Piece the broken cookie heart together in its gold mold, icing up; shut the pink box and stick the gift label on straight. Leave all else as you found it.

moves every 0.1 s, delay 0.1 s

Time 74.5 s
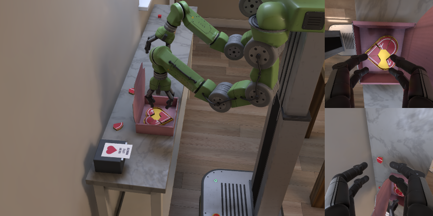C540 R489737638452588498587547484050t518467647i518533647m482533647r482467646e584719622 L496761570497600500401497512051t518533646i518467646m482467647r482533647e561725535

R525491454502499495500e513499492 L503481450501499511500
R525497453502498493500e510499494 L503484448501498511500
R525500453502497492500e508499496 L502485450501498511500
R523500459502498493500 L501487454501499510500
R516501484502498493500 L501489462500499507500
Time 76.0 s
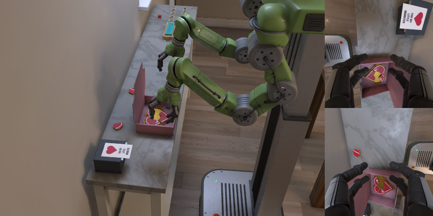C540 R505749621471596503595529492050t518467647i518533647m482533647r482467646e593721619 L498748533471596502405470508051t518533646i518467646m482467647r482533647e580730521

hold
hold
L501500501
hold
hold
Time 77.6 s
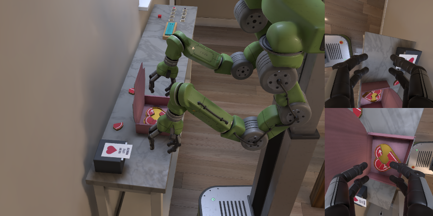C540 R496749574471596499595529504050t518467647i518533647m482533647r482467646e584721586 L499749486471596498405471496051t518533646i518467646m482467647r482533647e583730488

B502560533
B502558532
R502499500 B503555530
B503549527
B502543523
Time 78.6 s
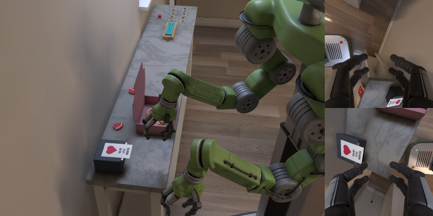C540 R494749505471596494593529521050t518467647i518533647m482533647r482467646e578721531 L513749420471596494407471479051t518533646i518467646m482467647r482533647e595730434

hold
hold
hold
hold
hold
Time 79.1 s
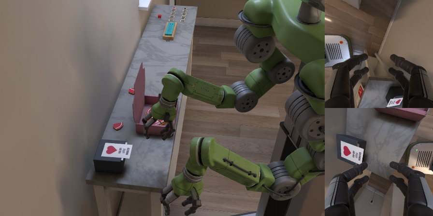C540 R493749507471596494593529521050t518467647i518533647m482533647r482467646e578721531 L512749421471596493407471479051t518533646i518467646m482467647r482533647e595730434

hold
hold
hold
R490503506498512498500t500499500i500502500m500501500r500499500
R480506511496524497500
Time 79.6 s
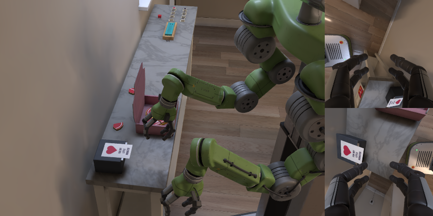C540 R493749507471596494594529518050t518467647i518533647m482533647r482467646e578721531 L513749421471596493407471479051t518533646i518467646m482467647r482533647e595730434

R478506512495529497500i500501500
R480505511495530497500
R482504510496531497500
R484504509496531497500
R486504508496530498500
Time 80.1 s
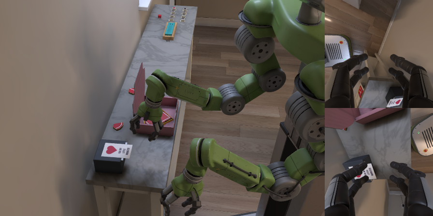C540 R481752513477597501590522462052t518466647i518534647m482534647r482466646e566722528 L512749421471596493407471479051t518533646i518467646m482467647r482533647e595730434

R486504508497530499500
R486503508498531499500
R486503508498531499500
R486504507498531499500
R487504507498530500500
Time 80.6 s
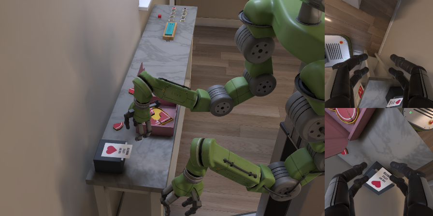C540 R473755517483598508554516417052t518466647i518534647m482534647r482466646e555722526 L513749421471596493407471479051t518533646i518467646m482467647r482533647e595730434

R487503508498531501500
R487503508499531501500
R488503507500530501500
R488503507500530502500
R487503507500531502500
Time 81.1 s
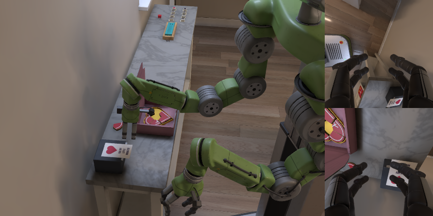C540 R464758522489598515492514401052t518466647i518534647m482534647r482466646e543722525 L513749421471596493407471479051t518533646i518467646m482467647r482533647e595730434

R487503507500531502500
R487503507501531503500
R487503507501530504500
R487503507501530504500
R487503508502530504500
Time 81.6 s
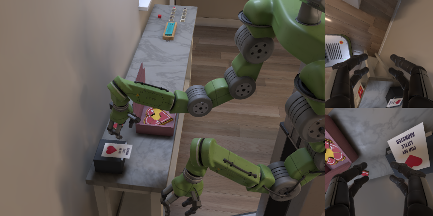C540 R457760525494598521442514420052t518466647i518534647m482534647r482466646e535721524 L512749421471596493407471479051t518533646i518467646m482467647r482533647e595730434

R486504508502531504500
R485504508502531505500
R485504509503530506500
R486504512504530506500
R487503515504530506500
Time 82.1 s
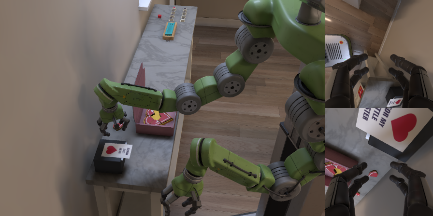C540 R449763530501596527406510467052t518466647i518534647m482534647r482466646e524718524 L512749421471596493407471479051t518533646i518467646m482467647r482533647e595730434

R488503519504529506500
R492503526504526506500
R496502535503522506500
R502501544502513504500
R507501549
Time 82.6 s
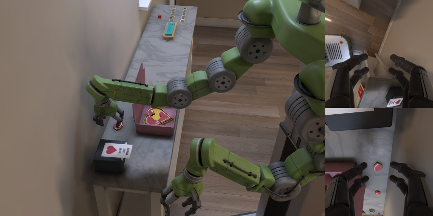C540 R443765545506595532401501515052t518466647i518534647m482534647r482466646e516714528 L512749421471596493407471479051t518533646i518467646m482467647r482533647e595730434

R509508547
R507516539
R505522523
R502523508
R501514501
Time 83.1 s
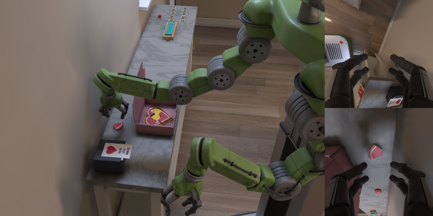C540 R446773565506595532401501516052t518466647i518534647m482534647r482466646e519717537 L513749421471596493407471479051t518533646i518467646m482467647r482533647e595730434

R501504499
hold
hold
hold
hold
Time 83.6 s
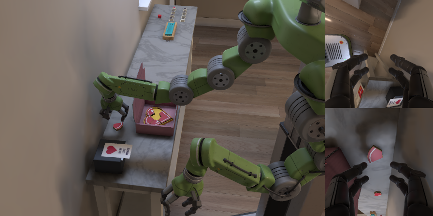C540 R446775565506594532401500516052t518466647i518534647m482534647r482466646e519718537 L513749421471596493407471479051t518533646i518467646m482467647r482533647e595730434

R502498499
hold
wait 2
Rt500492500i500496500m500496500r500494500
hold
Rt500492500i500496500m500496500r500494500
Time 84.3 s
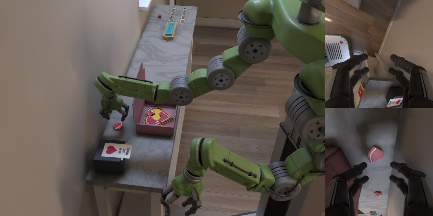C540 R446775565506594532401500516054t518462647i518532647m482533647r482464646e519718537 L513749421471596493407471479051t518533646i518467646m482467647r482533647e595730434

Rt500495500i500496500m500496500r500494500
Ri500496500m500496500r500495500
Ri500496500m500496500
Ri500496500m500496500
hold
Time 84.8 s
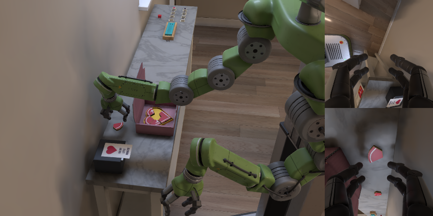C540 R446775565506594532401500516056t518456647i518527647m482527647r482457646e519718537 L512749421471596493407471479051t518533646i518467646m482467647r482533647e595730434

hold
hold
R501507500
R501514499
R502516499
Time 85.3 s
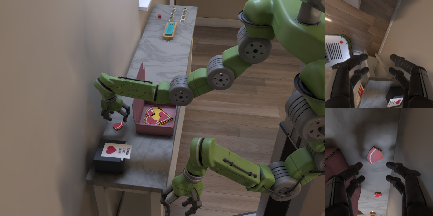C540 R446779565506594532401501516053t518455647i518525647m482525647r482456646e519718537 L513749421471596493407471479051t518533646i518467646m482467647r482533647e595730434

R501514499500500501500
R501511499
R501507499
R502503499
hold
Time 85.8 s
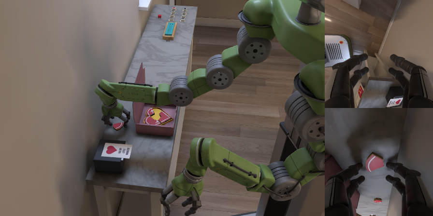C540 R446784564505594532401500516053t518455647i518525647m482525647r482456646e519719537 L512749421471596493407471479051t518533646i518467646m482467647r482533647e595730434

hold
hold
Rt500510499i500494500m500496501r500509500
hold
Rt500508500i500494500m500495501r500509500
Ri500494500m500494500r500507500
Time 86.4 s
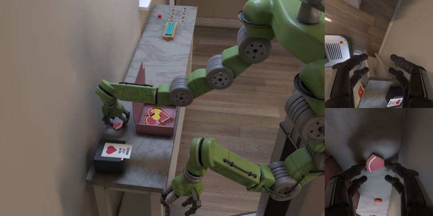C540 R446784564505595532401500516041t518464646i518521647m482522648r482463646e520719537 L512749421471596493407471479051t518533646i518467646m482467647r482533647e595730434

Rt500504501i500494500m500493500
Rt500506500i500493500m500493499
Rt500507500i500492499m500494499
Rt500508498i500490497
Rt500509498
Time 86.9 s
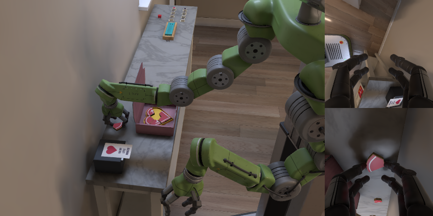C540 R446784564505595532401500516038t518465647i518519649m482513647r482469647e520719537 L513749421471596493407471479051t518533646i518467646m482467647r482533647e595730434

Rt500509497
hold
hold
R501491500
R501480500
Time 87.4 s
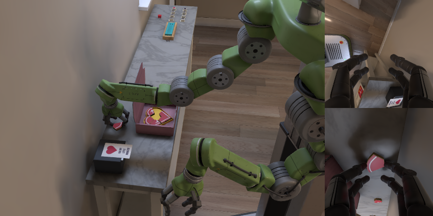C540 R446784564505595532401500516038t518466646i518520648m482511647r482469647e520719537 L513749421471596493407471479051t518533646i518467646m482467647r482533647e595730434

R500466498
R501458494
R498460480
R496469465
R495482454499495499500
